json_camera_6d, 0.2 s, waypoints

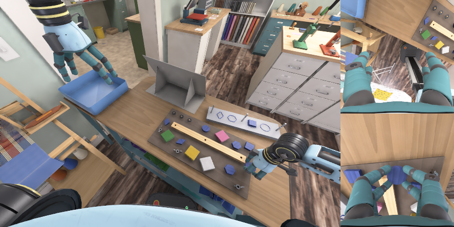R 362 239 529, 0 62 78, -58 64 -50, 22, tips 20 -19 129, 19 19 130, -19 18 129, -19 -19 130. L -244 -116 360, 0 62 78, 99 8 -7, 112, tips 19 66 131, 19 -66 131, -19 -66 131, -19 66 131. Base. Camera 612, 0 -62 -78
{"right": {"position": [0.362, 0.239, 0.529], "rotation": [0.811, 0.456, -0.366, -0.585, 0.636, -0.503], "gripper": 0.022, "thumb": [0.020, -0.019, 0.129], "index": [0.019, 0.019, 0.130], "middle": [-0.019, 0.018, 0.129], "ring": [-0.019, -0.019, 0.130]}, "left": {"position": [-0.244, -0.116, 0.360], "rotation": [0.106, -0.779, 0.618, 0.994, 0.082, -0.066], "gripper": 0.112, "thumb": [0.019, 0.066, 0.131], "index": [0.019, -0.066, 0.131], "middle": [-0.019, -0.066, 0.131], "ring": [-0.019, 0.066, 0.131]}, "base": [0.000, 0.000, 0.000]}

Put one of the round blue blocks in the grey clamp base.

{"right": {"position": [0.452, 0.154, 0.583], "rotation": [0.811, 0.456, -0.366, -0.585, 0.636, -0.503], "gripper": 0.008, "thumb": [0.018, -0.006, 0.124], "index": [0.019, -0.006, 0.118], "middle": [-0.019, -0.004, 0.119], "ring": [-0.019, 0.005, 0.118]}, "left": {"position": [-0.243, -0.116, 0.360], "rotation": [0.106, -0.779, 0.618, 0.994, 0.083, -0.066], "gripper": 0.112, "thumb": [0.019, 0.066, 0.131], "index": [0.019, -0.066, 0.131], "middle": [-0.019, -0.066, 0.131], "ring": [-0.019, 0.066, 0.131]}, "base": [0.000, 0.000, 0.001]}
